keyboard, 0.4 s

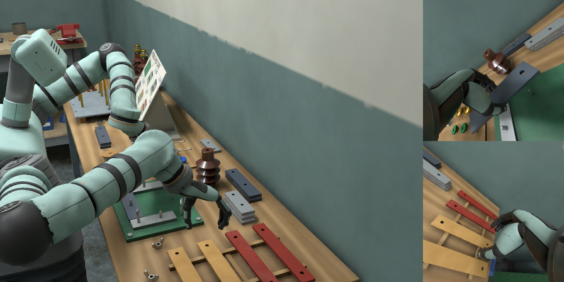R -23 542 807, -1 100 0, 99 1 12, 53, tips 13 7 105, 18 72 105, 3 72 105. L -156 590 1179, 1 100 2, -72 2 -69, 34, tips 12 -15 105, 17 -61 105, 3 -62 105. Base. Camera 1493, -1 40 92, 100 2 0

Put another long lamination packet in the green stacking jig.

L> d28 f5 s47 e16 x15
